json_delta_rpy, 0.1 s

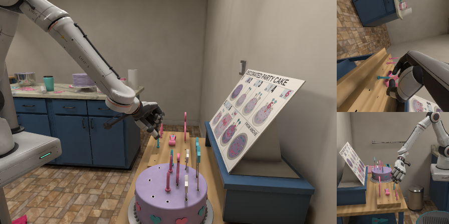R 524 398 963, 52 34 -78, -44 89 9, 7, tips 24 46 154, 25 88 157, 9 62 105, -14 57 94, -30 55 84. Camera 827 -350 1306, -32 91 -28, 94 33 2

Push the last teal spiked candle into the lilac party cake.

{"arm": {"position": {"x": -0.3, "y": 0.5, "z": -5.9}, "rotation": {"roll": -0.5, "pitch": -0.1, "yaw": 0.0}}}
